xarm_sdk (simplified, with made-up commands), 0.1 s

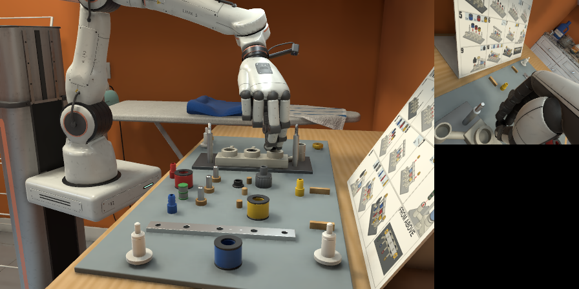R 617 50 88, 1 0 -100, 62 -78 1, 9, tips 22 49 177, 34 77 178, 9 80 179, -15 61 79, -31 59 72. Base. Camera 957 -792 320, -48 84 -26, 87 50 -1
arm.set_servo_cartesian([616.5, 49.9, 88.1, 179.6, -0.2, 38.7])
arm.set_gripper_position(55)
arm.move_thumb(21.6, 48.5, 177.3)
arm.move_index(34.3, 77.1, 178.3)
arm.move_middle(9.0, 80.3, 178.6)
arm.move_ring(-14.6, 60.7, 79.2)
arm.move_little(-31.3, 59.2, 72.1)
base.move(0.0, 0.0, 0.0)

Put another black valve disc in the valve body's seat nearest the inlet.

arm.set_servo_cartesian([613.3, 76.6, 86.2, 180.3, -0.2, 38.8])
arm.set_gripper_position(1)
arm.move_thumb(22.2, 57.6, 175.1)
arm.move_index(33.3, 73.0, 177.0)
arm.move_middle(8.5, 73.7, 175.5)
arm.move_ring(-15.1, 61.3, 78.9)
arm.move_little(-30.3, 58.6, 72.8)
base.move(0.1, 0.0, 0.0)
